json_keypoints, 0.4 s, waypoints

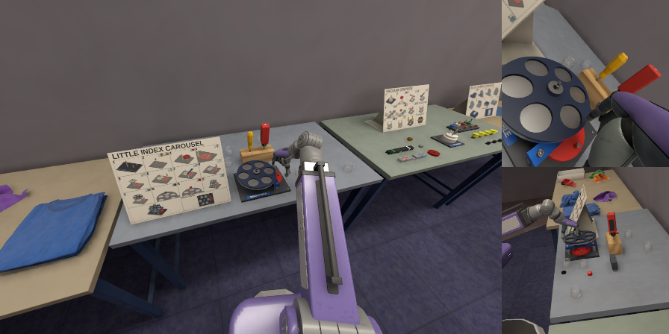R 606 -14 114, 1 -2 -100, 86 50 -1, 49, tips 15 1 122, 16 93 121, 6 37 87, -9 31 78, -18 32 70. Base. Camera 39 164 644, 74 -6 -67, -8 -100 0
{"arm": {"points": [605.3, -12.0, 234.2, 576.0, -31.7, 114.4, 635.8, 3.1, 114.0], "thumb": [15.2, 0.7, 121.9], "index": [15.6, 93.1, 121.3], "middle": [6.0, 36.8, 87.1], "ring": [-8.6, 31.3, 78.5], "little": [-18.2, 31.9, 70.4]}, "base": [0.0, 0.0, 0.000]}

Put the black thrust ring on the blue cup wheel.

{"arm": {"points": [595.3, -92.6, 214.0, 569.5, -109.0, 94.1, 622.3, -78.8, 94.0], "thumb": [15.2, 6.1, 118.9], "index": [15.6, 85.8, 115.3], "middle": [6.0, 37.0, 86.9], "ring": [-8.7, 31.4, 77.4], "little": [-18.0, 32.1, 71.0]}}
